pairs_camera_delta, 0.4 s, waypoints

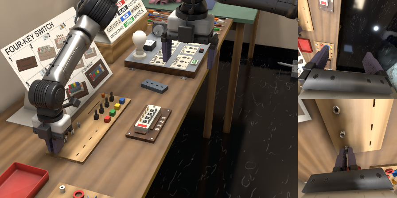R -268 135 1095, 0 85 53, 94 18 -29, 8. L 93 -96 886, 0 85 53, 94 18 -29, 94. Base. Camera 1528, 0 -85 -53

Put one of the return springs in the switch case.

R: position x=+3 y=-25 z=-13 rotation rx=+0.0 ry=+0.0 rz=+0.1 grip=-8 | base forward=+0 left=+0 turn_left=+0.0
